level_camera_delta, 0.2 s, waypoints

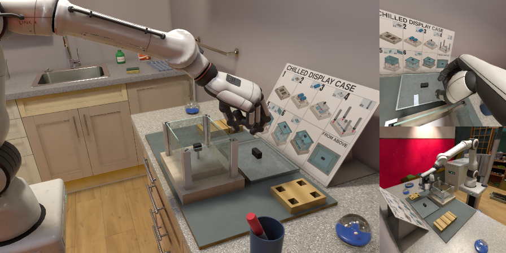R 139 358 757, 14 96 23, 97 -8 -25, 28, tips 22 42 177, 34 91 178, 9 91 178, -14 58 94, -30 56 84. Base. Camera 1430, -2 42 91, 100 6 0

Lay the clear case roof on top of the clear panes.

R516521515498482502501t499501500i500500500m500500500r500500499l500500500 B500500500
